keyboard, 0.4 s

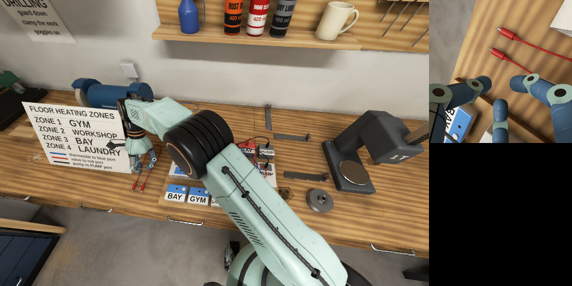R -298 573 280, -10 90 -42, 21 43 88, 24, tips 0 -20 147, 18 10 147, -17 10 147. Base. Camera 675, 0 82 58, 100 0 0

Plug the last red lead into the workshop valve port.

> a11 f22 s6 k5 q5 j1
